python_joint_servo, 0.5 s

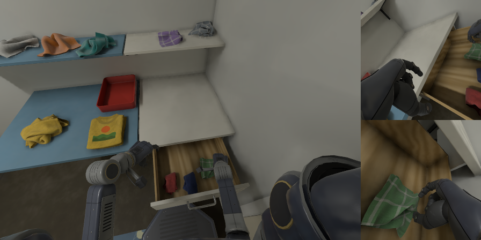R joints 29 -23 -15 92 -24 -35 10, 346 -274 633, -5 -17 -98, 96 -27 -1, 11, tips 15 32 124, 21 84 125, 5 31 81, -8 28 76, -19 30 75. L joints 6 -14 -13 123 23 -70 -34, 370 69 843, 14 -11 -98, -76 63 -18, 42, tips 12 -8 125, 21 -88 125, 6 -44 68, -10 -41 61, -21 -40 55. Torso joints 571. Base. Head -10 52. Camera 105 -22 1426, 61 -10 -79, -17 -98 -1
right.servo_j([0.511, -0.394, -0.266, 1.614, -0.412, -0.611, 0.177])
right.gripper.move(0.011)
right.move_thumb(0.015, 0.032, 0.124)
right.move_index(0.021, 0.084, 0.125)
right.move_middle(0.005, 0.031, 0.081)
right.move_ring(-0.008, 0.028, 0.076)
right.move_little(-0.019, 0.030, 0.075)
left.servo_j([0.109, -0.238, -0.224, 2.153, 0.406, -1.226, -0.602])
left.gripper.move(0.042)
left.move_thumb(0.012, -0.008, 0.125)
left.move_index(0.021, -0.088, 0.125)
left.move_middle(0.006, -0.044, 0.068)
left.move_ring(-0.010, -0.041, 0.061)
left.move_little(-0.021, -0.040, 0.055)
torso.move(0.571)
base.move(0.000, 0.000, 0.000)
head.move(-0.174, 0.906)

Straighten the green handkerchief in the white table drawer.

right.servo_j([0.526, -0.373, -0.270, 1.526, -0.440, -0.539, 0.213])
right.gripper.move(0.013)
right.move_middle(0.006, 0.036, 0.072)
right.move_ring(-0.009, 0.032, 0.068)
right.move_little(-0.018, 0.032, 0.065)
left.move_thumb(0.012, -0.009, 0.124)
